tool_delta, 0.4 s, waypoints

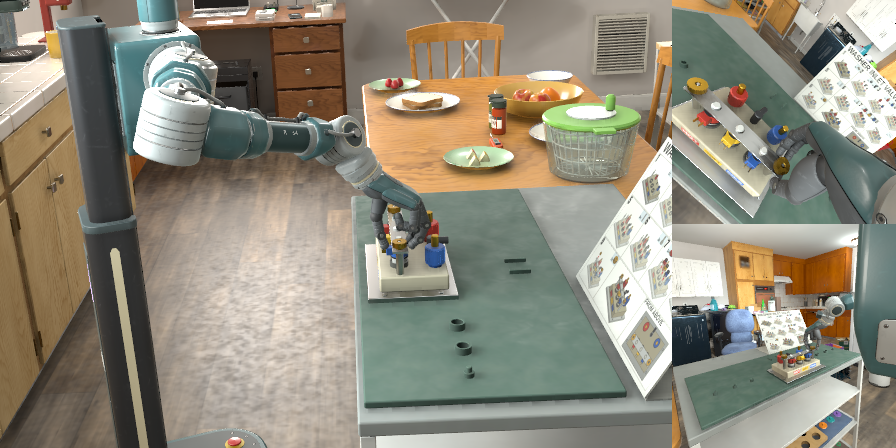R 76 632 1524, -2 100 0, 98 2 17, 31, tips 15 24 125, 24 69 126, 6 70 126, -10 41 65, -22 40 59. Base. Camera 1548, -2 36 93, 100 5 0

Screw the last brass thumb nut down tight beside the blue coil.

R498500499498500439499t501501500i500500500m500499500r500499501l501499501 B500500500
